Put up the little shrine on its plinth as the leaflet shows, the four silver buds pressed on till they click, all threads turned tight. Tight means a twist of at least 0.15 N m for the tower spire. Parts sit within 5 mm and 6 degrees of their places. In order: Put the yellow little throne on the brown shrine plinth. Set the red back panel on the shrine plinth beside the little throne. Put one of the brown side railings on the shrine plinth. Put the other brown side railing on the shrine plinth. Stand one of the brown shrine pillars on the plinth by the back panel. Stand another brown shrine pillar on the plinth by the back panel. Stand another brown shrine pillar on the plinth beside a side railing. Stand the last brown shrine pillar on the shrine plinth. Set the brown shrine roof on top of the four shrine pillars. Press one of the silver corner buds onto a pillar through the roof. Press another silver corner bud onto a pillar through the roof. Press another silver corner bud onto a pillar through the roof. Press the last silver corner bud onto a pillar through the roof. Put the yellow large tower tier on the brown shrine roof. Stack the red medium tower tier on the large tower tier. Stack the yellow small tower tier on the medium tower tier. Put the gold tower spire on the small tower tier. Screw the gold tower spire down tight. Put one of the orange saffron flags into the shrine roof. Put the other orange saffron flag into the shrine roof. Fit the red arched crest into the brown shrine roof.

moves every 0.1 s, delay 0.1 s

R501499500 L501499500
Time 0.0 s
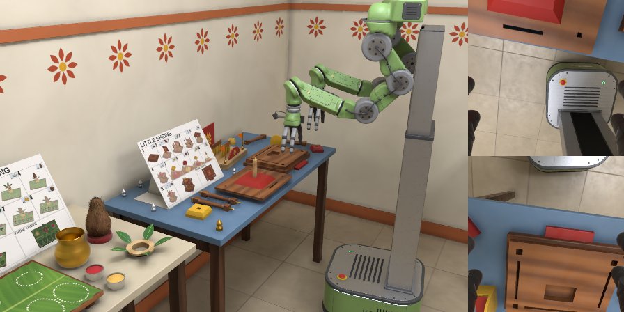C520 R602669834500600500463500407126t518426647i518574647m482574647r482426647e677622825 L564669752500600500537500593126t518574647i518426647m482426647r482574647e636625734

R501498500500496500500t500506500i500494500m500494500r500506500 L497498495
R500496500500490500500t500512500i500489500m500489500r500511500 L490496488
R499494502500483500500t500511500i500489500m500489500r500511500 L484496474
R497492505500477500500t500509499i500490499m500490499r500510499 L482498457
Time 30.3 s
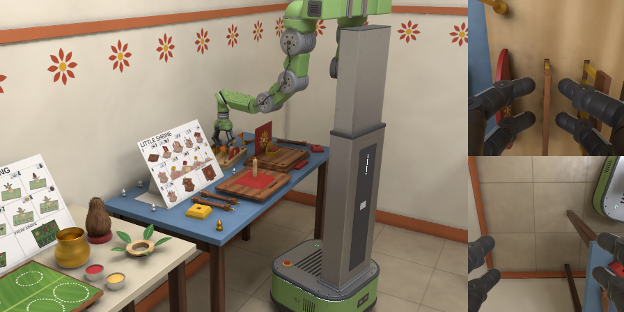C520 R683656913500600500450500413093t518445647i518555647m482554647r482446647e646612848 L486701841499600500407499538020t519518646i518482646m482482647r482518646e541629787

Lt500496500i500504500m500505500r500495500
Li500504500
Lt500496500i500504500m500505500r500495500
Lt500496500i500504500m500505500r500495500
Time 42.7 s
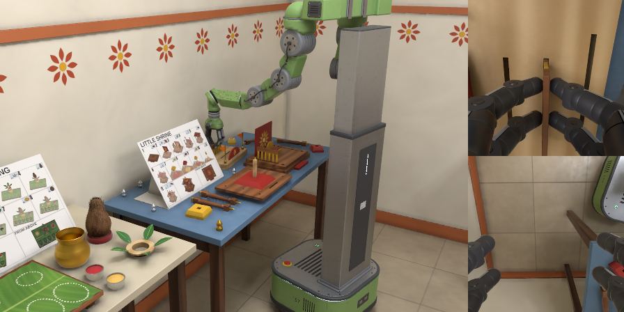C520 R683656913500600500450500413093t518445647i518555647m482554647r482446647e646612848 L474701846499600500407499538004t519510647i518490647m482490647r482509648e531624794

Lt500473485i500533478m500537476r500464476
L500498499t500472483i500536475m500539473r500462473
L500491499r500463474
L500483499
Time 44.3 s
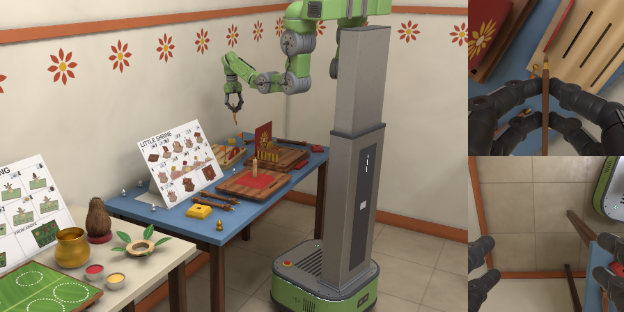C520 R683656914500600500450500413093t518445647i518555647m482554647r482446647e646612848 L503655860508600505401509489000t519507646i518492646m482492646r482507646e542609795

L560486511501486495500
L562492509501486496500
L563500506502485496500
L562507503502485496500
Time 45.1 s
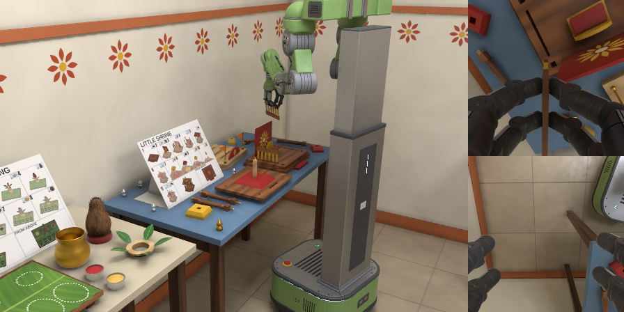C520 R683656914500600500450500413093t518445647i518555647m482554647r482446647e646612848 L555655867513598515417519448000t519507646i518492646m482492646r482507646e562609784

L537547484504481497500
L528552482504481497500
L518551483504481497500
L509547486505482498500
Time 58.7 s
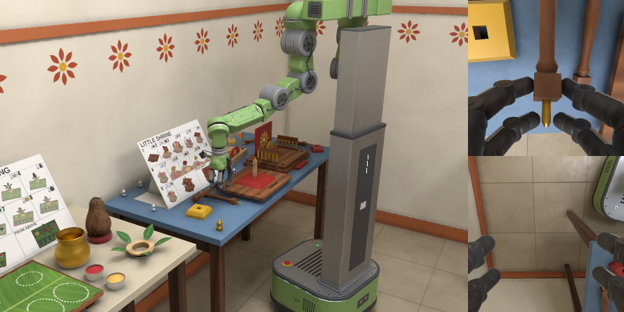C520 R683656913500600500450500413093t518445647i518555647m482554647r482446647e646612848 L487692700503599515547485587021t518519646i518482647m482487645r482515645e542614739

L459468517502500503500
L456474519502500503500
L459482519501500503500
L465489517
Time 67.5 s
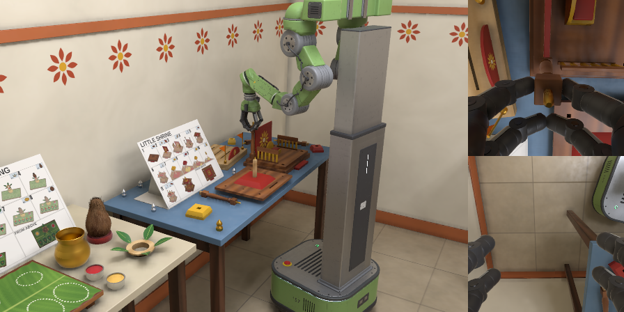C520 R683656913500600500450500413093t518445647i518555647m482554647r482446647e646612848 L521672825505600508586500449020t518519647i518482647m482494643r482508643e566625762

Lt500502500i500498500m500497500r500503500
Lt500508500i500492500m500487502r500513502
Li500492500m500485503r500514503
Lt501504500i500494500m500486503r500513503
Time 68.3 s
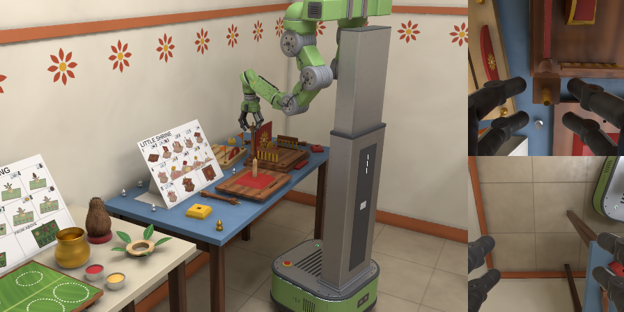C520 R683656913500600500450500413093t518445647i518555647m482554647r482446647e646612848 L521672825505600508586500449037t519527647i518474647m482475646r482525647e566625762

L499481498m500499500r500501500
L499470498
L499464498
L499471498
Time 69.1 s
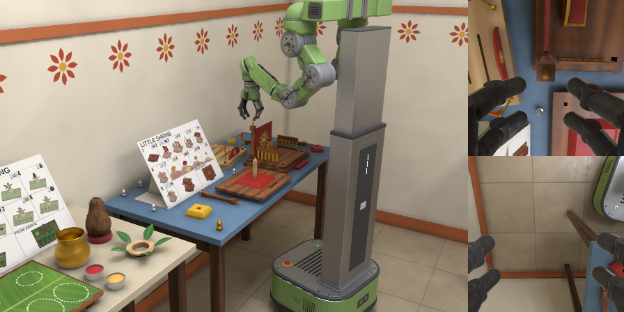C520 R683656913500600500450500413093t518445647i518555647m482554647r482446647e646612848 L521657824505600509586500449037t519527647i518474647m482474647r482526647e565619763

hold
L500500499
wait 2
R489501500t500507500i500496500m500495500r500504500 L490498500
R476504502t500512500i500490500m500490500r500510500 L478496500499500500500
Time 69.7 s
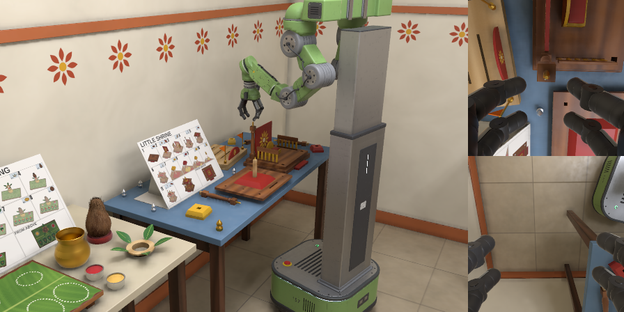C520 R683656913500600500450500413093t518445647i518555647m482554647r482446647e646612848 L521657824505600508586500449037t519527647i518474647m482474647r482526647e565618763

R462511505500499500500t500512500i500489500m500489500r500511500 L462496496499500501500e483492515
R451518507i500489500m500489500r500511500e493506496 L451498490499500501500e479494515
R445521507501498500500i500489500m500488500r500511500e493501496 L447498480499500501500e477496512
R444523505t500503500i500489500m500488500r500511500e493501493 L448498471499500502500e479495506
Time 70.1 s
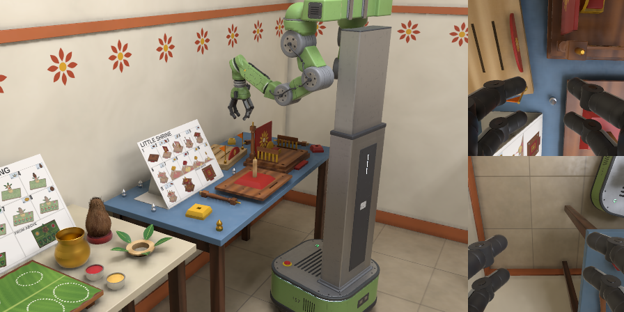C520 R668661916500600499451499413070t518458647i518544647m482543647r482456647e642614845 L506656822505600507586499449037t519527647i518474647m482474647r482526647e557616769

R444524504501499501500t500505500i500488500m500488500r500512500e494502494 L453498462499500502500e482497501
R444524504501499501500t500510500i500489500m500495500r500511500 L459497456499500502500e484497497
R444523504t500512500i500494500m500495500r500506500e496508497 L465497451e488496493
R443523504501498501500t500503500i500495499m500495499r500505499e496502499 L470498448499500502500e490499491
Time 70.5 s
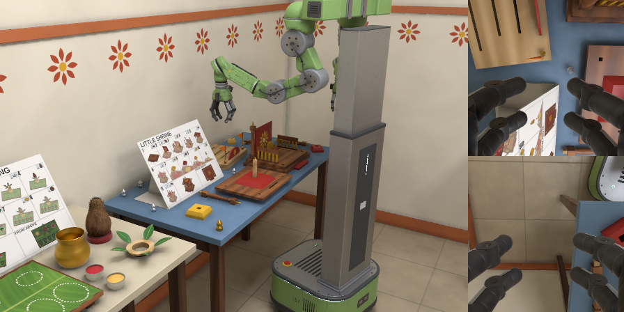C520 R643672918501600499453500412051t518464647i518531647m482530647r482469647e637616842 L485655807504600505586499449037t519527647i518474647m482474647r482526647e549614770

R443522504t500511498i500481495m500480495r500518495 L476498445e493500489
R443523503501498501500t500503500i500499500m500498500r500501500e495506503 L480499442498500501500e495498488
R443521502t500510498i500490497m500491497r500510497 L486499440498500501500
R442520501500498501500t500499501i500508502m500508502r500492502 L490499439
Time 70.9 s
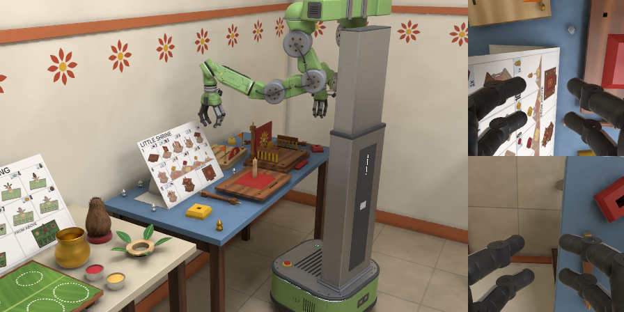C520 R618682919501600500455500411028t518475646i518518645m482518645r482481645e634618844 L474655784503600505586500449037t519527647i518474647m482474647r482526647e545613765

R442520501i500506501 L495501439498500501500
R442519501501498502500t500496501 L499501439
R442518501501498502500 L504502439498500501500
R442518501501497501500m500502500 L508503439e505499487
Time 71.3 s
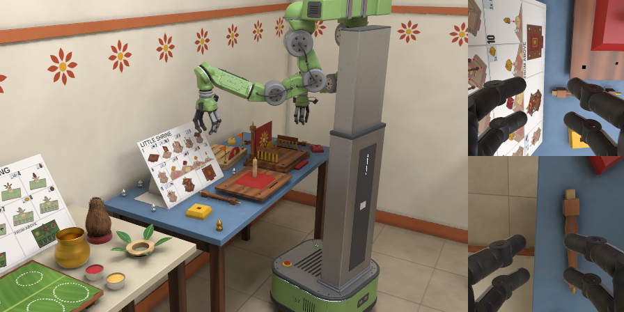C520 R592691919501600499457500409035t518474647i518525646m482525646r482475647e626621851 L472655758502600504586500449037t519527647i518474647m482474647r482526647e544613759

R443519503501497501500e485500511 L512503440498500501500e506499488
R448520504501498502500 L515504442
R460519504500498501500 L519504444498500501500
R474514505500498501500 L520504449
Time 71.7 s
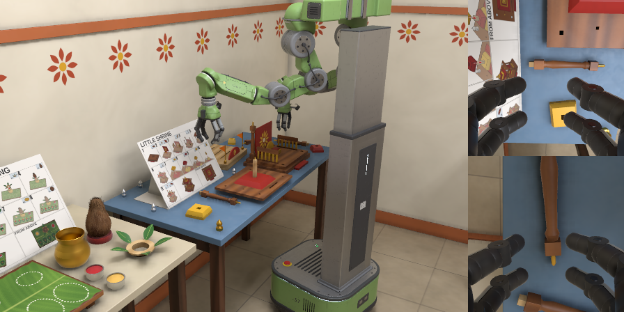C520 R568700920501600500461500408037t518473647i518526646m482527646r482474647e614622860 L476657732501600503586500449037t519527647i518474647m482474647r482526647e546614754

R489508503 L520504461498500501500
R498502501501499502500 L516502473
L510502486
hold
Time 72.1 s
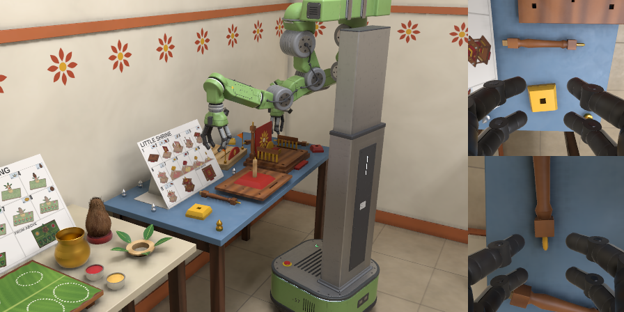C520 R561704921500600500463500407037t518473647i518526646m482527646r482474647e609622864 L484659715500600501586501449037t519527647i518474647m482474647r482526647e549616750

hold
hold
hold
R501499500
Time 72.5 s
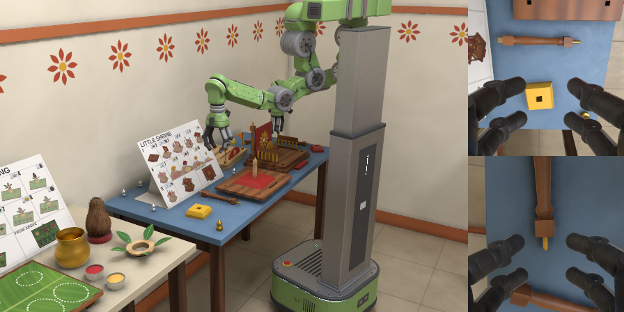C520 R561704921500600500463500407037t518473647i518526646m482527646r482474647e609622863 L484659713500600500586500449037t519527647i518474647m482474647r482526647e549617750

L502499500
R502499501
L502499500
hold
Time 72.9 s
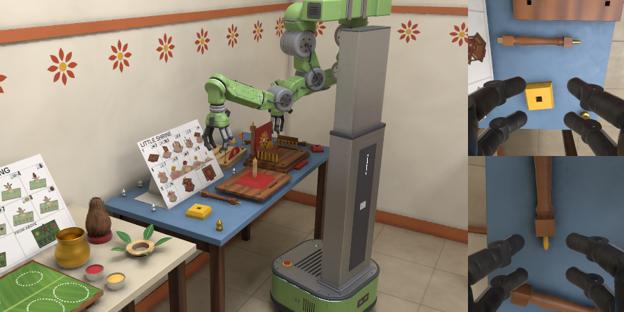C520 R561704921500600500463500407037t518473647i518526646m482527646r482474647e609622864 L484659714500600500586500449037t519527647i518474647m482474647r482526647e549617750

hold
hold
R501509499
R501520498499499499500
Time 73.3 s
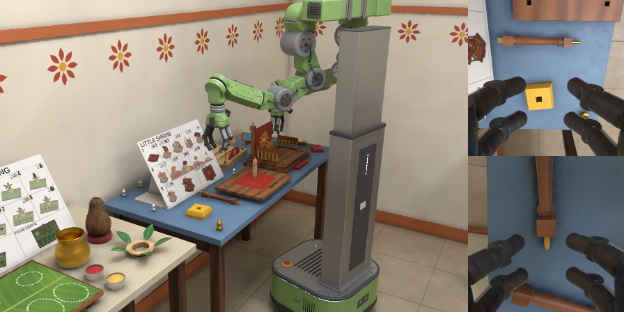C520 R561705921500600500463500407037t518473647i518526646m482527646r482474647e609622864 L485659714500600500586500449037t519527647i518474647m482474647r482526647e549617750

R500524499
R500524500
R501520499
R501513499501500501500
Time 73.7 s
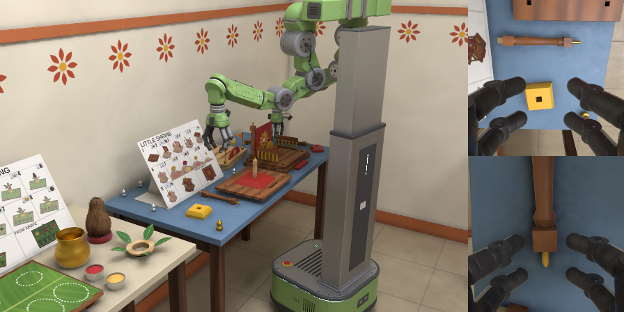C520 R561715921501600499464500407037t518473647i518526646m482527646r482474647e606623866 L484659714500600500586500449037t519527647i518474647m482474647r482526647e549617750

R501506500
hold
hold
hold
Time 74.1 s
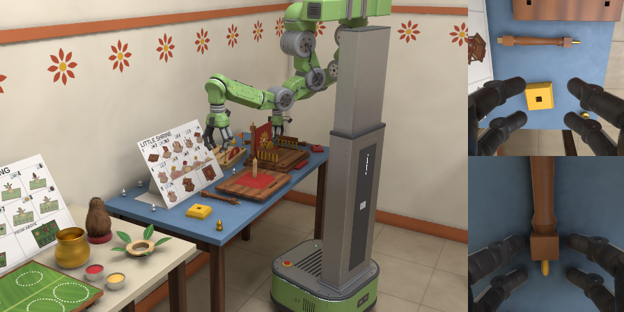C520 R561718921500600500464500407037t518473647i518526646m482527646r482474647e606624867 L485659714500600500586500449037t519527647i518474647m482474647r482526647e549617750

Rt500503500i500498500m500498500r500503500
Rt500508500i500492500m500492500r500509500
Rt500503500i500498500m500498500r500502500
Rt500503499i500495499m500495499r500505499
Rt500502500i500498500m500498500r500503500
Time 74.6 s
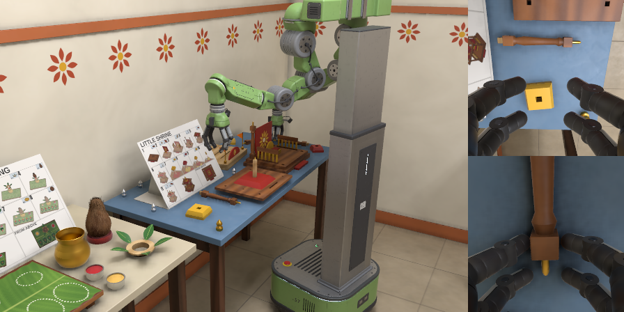C520 R561718921500600500464500407028t518478647i518522646m482523646r482479647e606624867 L484659714500600500586500449037t519527647i518474647m482474647r482526647e549617750

Rt500504500i500496500m500496500r500505500
Rt500504501i500497501m500496501
Rt500504500i500496500m500496500r500503500
Rt500501499i500498499m500499499r500502499
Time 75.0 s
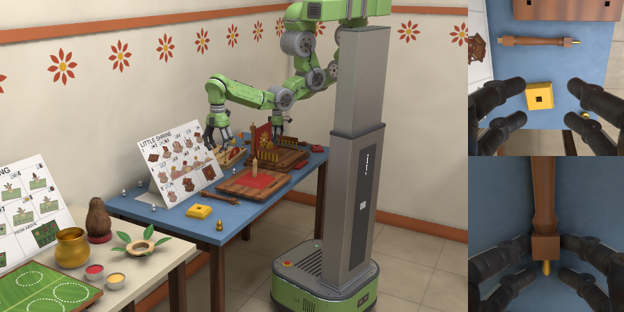C520 R561718921500600500464500407022t518481647i518519647m482519647r482483647e606624867 L485659714500600500586500449037t519527647i518474647m482474647r482526647e549617750

Rt500502499i500496499m500498499r500504499
R501498499t500504499i500494498m500497499r500505499
R503488499i500495499
R505476499500500499500
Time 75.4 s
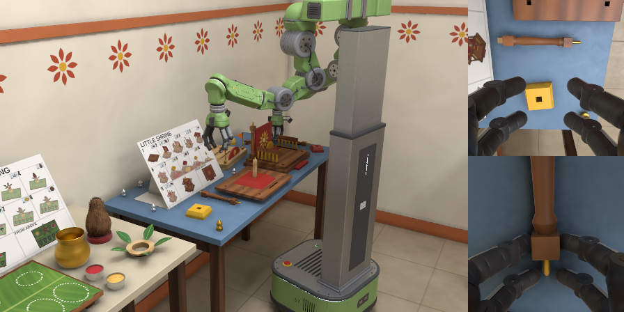C520 R561717921500600500464500407021t518482647i518518646m482516646r482487646e606624867 L484659714500600500586500449037t519527647i518474647m482474647r482526647e549617750

R508466497
R512460495499500498500
R519455492498500497500
R525454490498500497500
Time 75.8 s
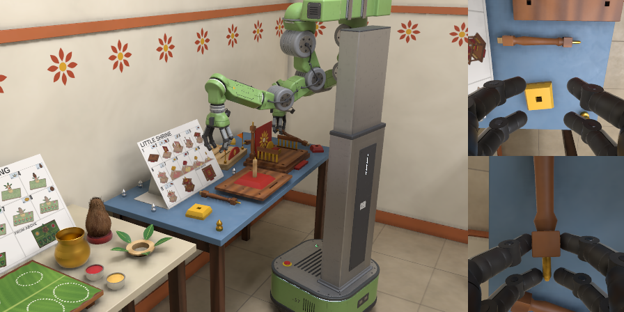C520 R565702919502600500464501407021t518482647i518519647m482515645r482489645e611623862 L485659714500600500586500449037t519527647i518474647m482474647r482526647e549617750

R531457488498500497500
R537461486498500497500
R542467484498500496500
R545474482498500496500
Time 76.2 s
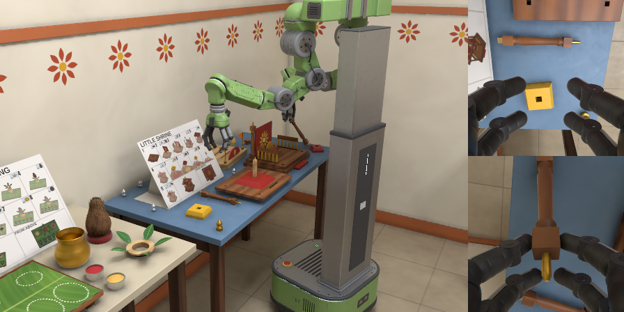C520 R579684914505600499464501407021t518482647i518519647m482515645r482489645e620619853 L485659714500600500586500449037t519527647i518474647m482474647r482526647e549617750

R543483483498500496500
R537490486
R522496492498500498500
R509499497
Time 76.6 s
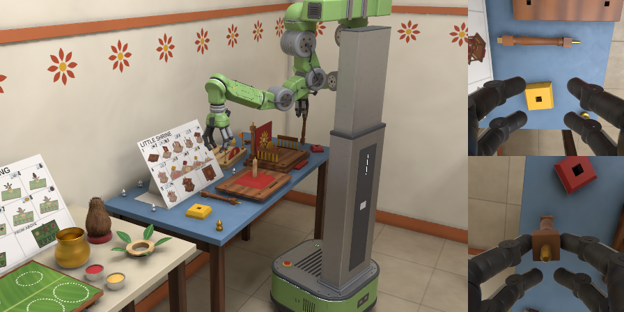C520 R596677907508600497464501407021t518482647i518519647m482515645r482489645e629617843 L485659713500600500586500449037t519527647i518474647m482474647r482526647e549617750

hold
R501501500
R499499500500499499500t500505498i500492497m500498499r500502499
R493494500500497499500t500509496i500485494m500491496r500509496
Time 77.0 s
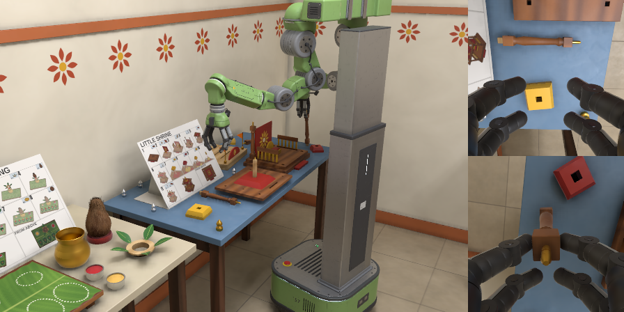C520 R597677907510599496464500407020t518483647i518519647m482515645r482489645e629616843 L484659714500600500586500449037t519527647i518474647m482474647r482526647e549617750

R486488500500494500500t500515494i500478491m500483493r500516492
R480485500500489500500t500516493i500477490m500484493r500516492
R476483499500484500500t500516493i500477490m500487495e490497507
R473483496499482501500t500516493e490497506
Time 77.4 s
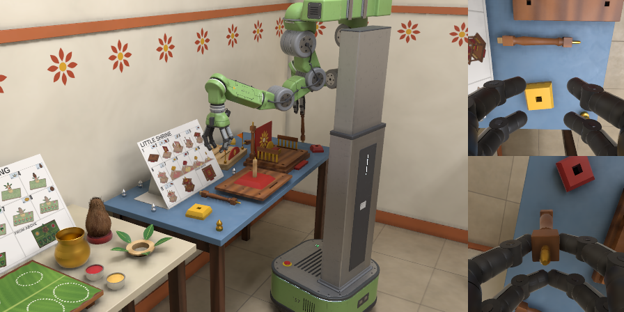C520 R589672907511599498476500403016t518484646i518516646m482507642r482496642e627614845 L485659714500600500586500449037t519527647i518474647m482474647r482526647e549617750

R471481494500481501500e489495505
R470480491500481500500e488494504
R470480487500482500500e487494503
R470481484500482501500e488495501
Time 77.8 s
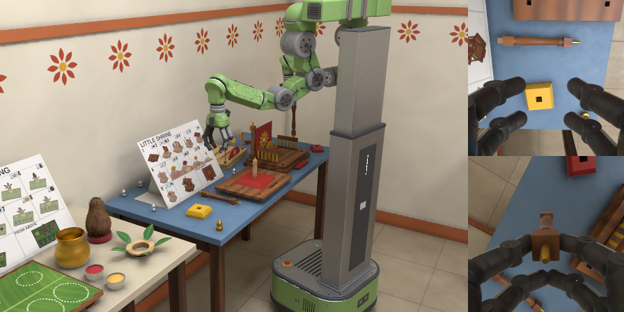C520 R576664904511599501505500400017t518484646i518516646m482507643r482496642e622612847 L484659714500600500586500449037t519527647i518474647m482474647r482526647e549617750

R470482482499481501500t500515494i500478491m500490495r500511495e488494500
R472485479499481500500e489494498
R474487478500482500500e490496496
R477492476500482501500e492499495
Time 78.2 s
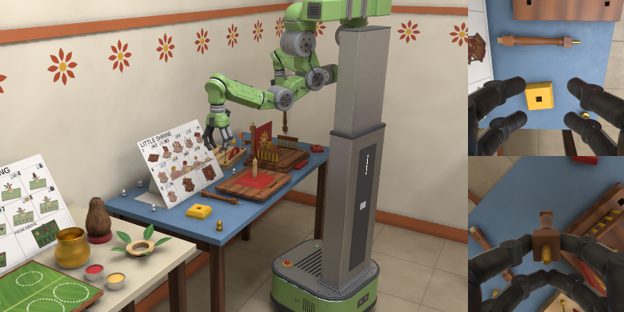C520 R563657895511599503533500406017t518484646i518517646m482507643r482495643e617610847 L484659714500600500586500449037t519527647i518474647m482474647r482526647e549617750

R479495475499482501500i500480492m500491496r500509496e494500494
R482499475499481500500t500514495m500492496
R485502476500481500500i500481492
R488505478500482501500t500513495m500493497r500508496
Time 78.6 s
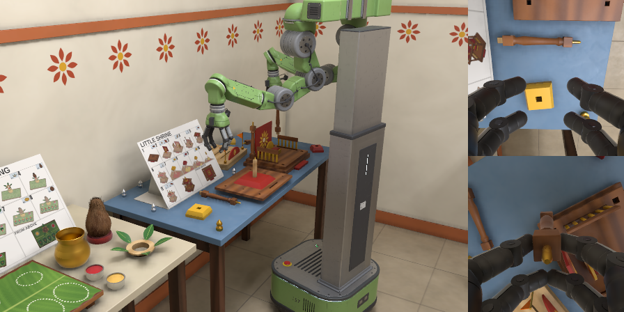C520 R554656885509599506558499418016t518484646i518516646m482507643r482495643e614609844 L484659714500600500586500449037t519527647i518474647m482474647r482526647e549617750

R491508480499482501500t500512495i500483493m500494497r500507497
R494509484499481500500t500511496i500484494m500495498r500506498
R497509488500482500500t500510496i500485494m500496498r500505498
R499509491500485501500i500486495r500504498
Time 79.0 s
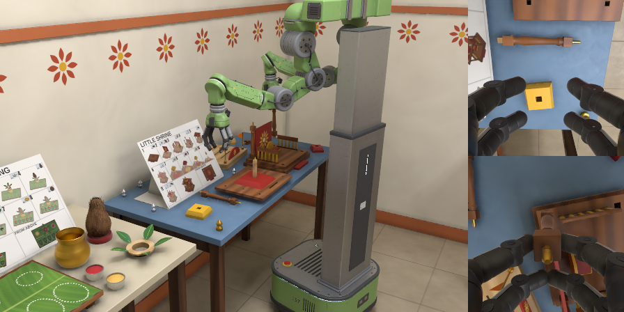C520 R550659877507599508578499438016t518484646i518516646m482507643r482495643e614611841 L484659714500600500586500449037t519527647i518474647m482474647r482526647e549617750

R501510493500489501500t500509496i500487495m500497498
R503513492t500509497m500497499r500503499
R504515491
R503510494i500486495m500496499r500504498
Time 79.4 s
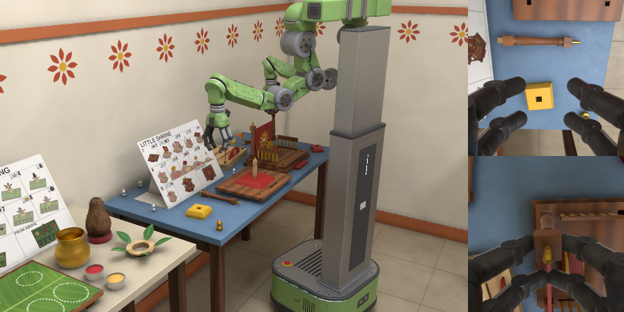C520 R550664873506599509586500449016t518485646i518516646m482508643r482495643e616614839 L484659714500600500586500449037t519527647i518474647m482474647r482526647e549617750

R502503498
Rt500508497i500488496m500497499r500503499
Ri500489496m500498499r500502499
R502499500500499500500t500507497i500490496m500499499r500501499
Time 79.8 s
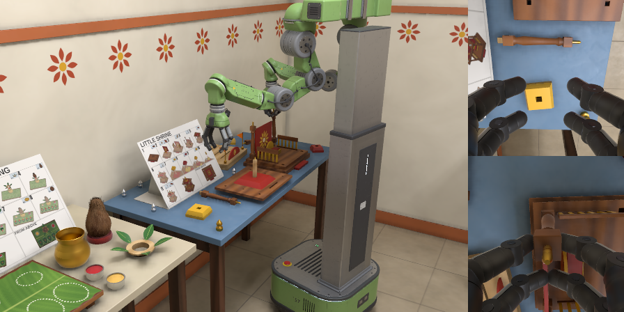C520 R550666872506599509586500449016t518484647i518516646m482508644r482495643e617615838 L484659714500600500586500449037t519527647i518474647m482474647r482526647e549617750

Ri500490497r500500499
Rt500506498i500491497m500499500
R501500500t500508497i500489496m500497499r500502499
R499501502500501500500t500509496i500486494m500496498r500505498
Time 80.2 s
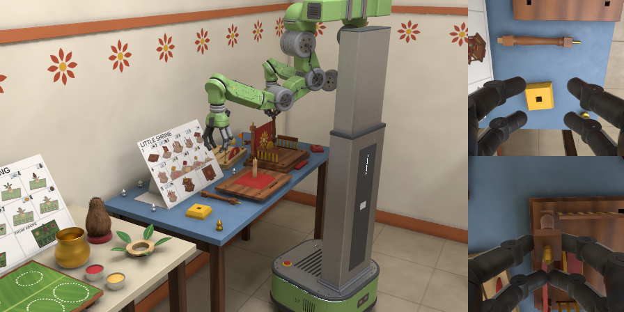C520 R550666872506599509586500449016t518484647i518516646m482508643r482494643e617615838 L484659714500600500586500449037t519527647i518474647m482474647r482526647e549617750

R497503503i500486495
R498504502t500510496i500486495m500495498r500505498
R500503500t500511496i500485494m500494498r500506498
R501503500t500512495i500483493m500493497r500507497
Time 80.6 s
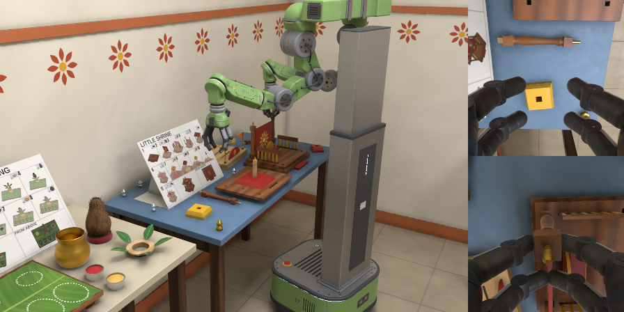C520 R549668873506599509586499449016t518484646i518516646m482508643r482495643e616616839 L484659714500600500586500449037t519527647i518474647m482474647r482526647e549617750

R502503502
R506502512t500511496i500484494m500494498
R508503523r500506498
R506505529
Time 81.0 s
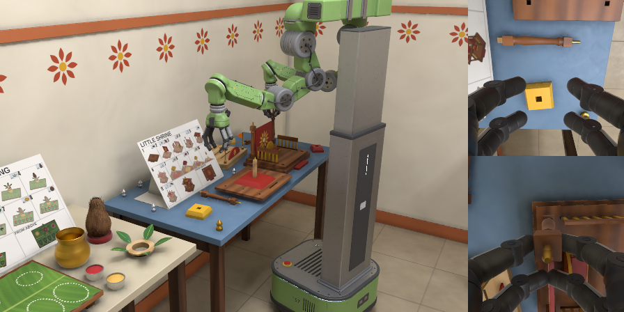C520 R550669876506599509586500449015t518485646i518516646m482508643r482495643e616616839 L485659713500600500586500449037t519527647i518474647m482474647r482526647e549617750

R503505530t500510496i500485495m500495498r500505498
R502504524i500486495m500496498r500504498
R503503517t500509497i500487496m500497499r500503499
R505502512i500488496m500498499r500502499
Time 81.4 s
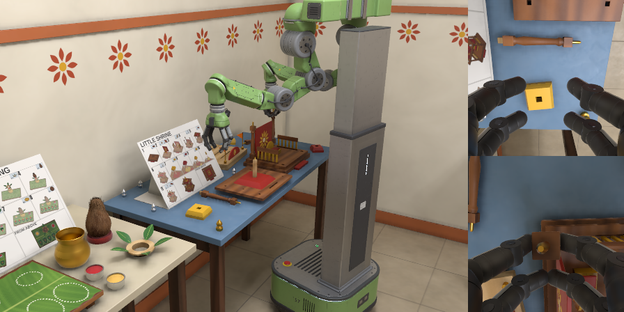C520 R550671888506599508586499449016t518484647i518516646m482508644r482495643e613616844 L484659714500600500586500449037t519527647i518474647m482474647r482526647e549617750

R506502509t500509497i500489496
R503501502t500508497i500490497m500499500r500501500
R500499493i500491497m500499500r500500499
R498497482t500507497m500501500r500499500
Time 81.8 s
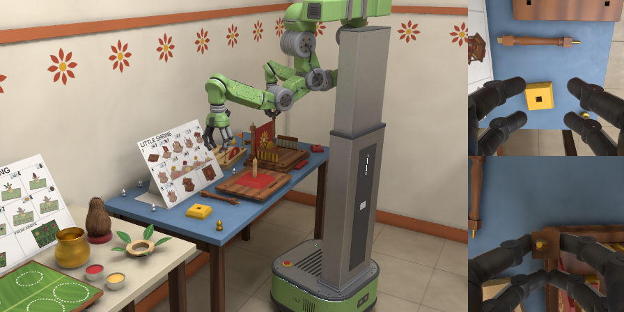C520 R552672890506599509586499449017t518484647i518517646m482508644r482495644e613617845 L485659713500600500586500449037t519527647i518474647m482474647r482526647e549617750

R498495474i500492497m500501500
R499496469
R499498470t500509497i500488496m500497499r500503499
R499498481t500510497i500484495m500494498r500505498
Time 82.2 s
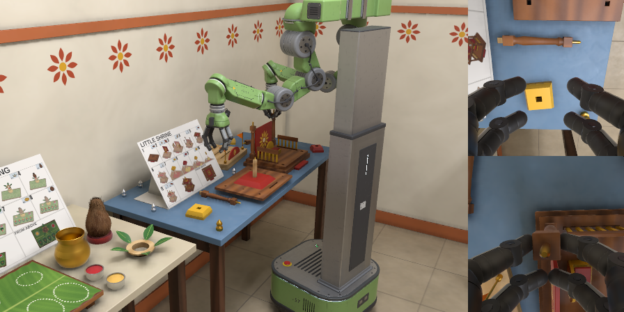C520 R550671878506599509586500449018t518484647i518518647m482509644r482494644e616617841 L484659714500600500586500449037t519527647i518474647m482474647r482526647e549617750

R500499494t500511496i500483494m500493497r500506497
Ri500484494m500495498r500505498
Rt500509497i500487495m500497499r500503499
R502500500t500506498i500491497m500499500r500501500
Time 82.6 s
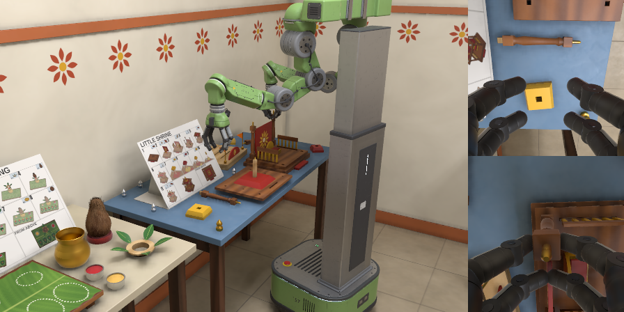C520 R550670875506599509586500449017t518484647i518517647m482508644r482495643e617617839 L484659714500600500586500449037t519527647i518474647m482474647r482526647e549617750

R502502500t500502500i500497500
R502504500t500499500i500501500m500500499r500500499
R501503500t500498500i500501500m500501500r500499500
Rt500498500i500502500m500502500r500498500
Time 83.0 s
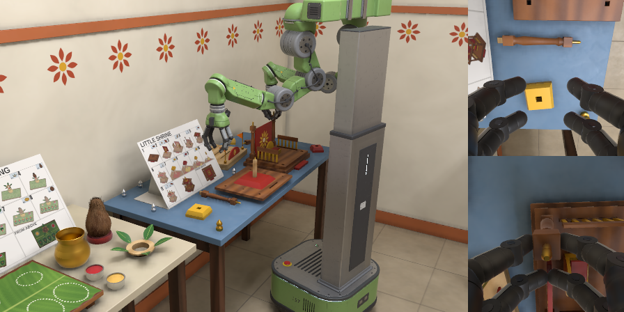C520 R550672875506599509586500449019t518483647i518518647m482508644r482494643e617618839 L484659713500600500586500449037t519527647i518474647m482474647r482526647e549617750

Rt500497500i500502500m500503500r500497500
Rt500495500i500506500m500507501r500492501
Rt500491499i500509499m500513502r500484502
Rt500494499i500506499m500513502r500485502
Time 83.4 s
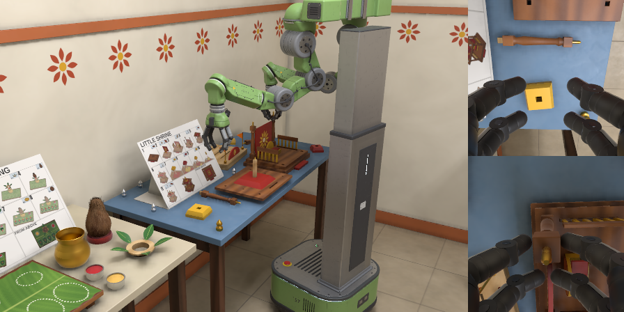C520 R550672875506599509586500449028t518478647i518522647m482513644r482489644e617618839 L484659714500600500586500449037t519527647i518474647m482474647r482526647e549617750

Rm500510502r500488502
R502497499m500506501
R501487499
R500475499
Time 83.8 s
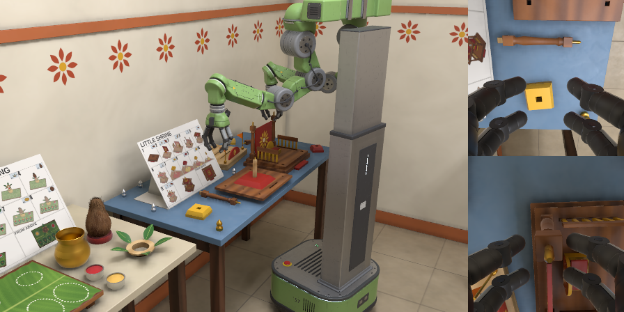C520 R550671875506599509586499449037t518474646i518527646m482525646r482475646e617618839 L484659714500600500586500449037t519527647i518474647m482474647r482526647e549617750

R500467499i500499500r500499500
R501467498
R501478499
hold
